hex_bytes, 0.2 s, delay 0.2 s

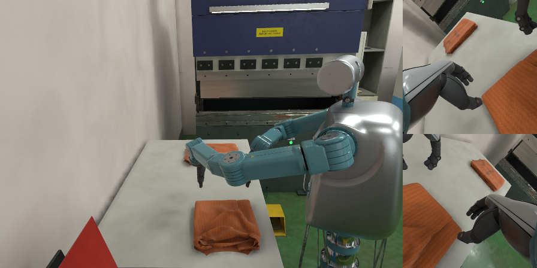R 181 678 1197, -8 98 -16, -23 14 96, 48, tips 15 15 125, 21 78 126, 4 78 125. L -21 677 1202, -1 99 -13, -2 -13 -99, 47, tips 15 -16 124, 21 -78 125, 4 -78 125. Base. Camera 811, -1 34 94, 100 3 0

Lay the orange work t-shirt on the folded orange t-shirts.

8058268027EF81D8BD7FD8008008008008008008008008007FC7F58028027F87D8813800800800800800800800800800800800800
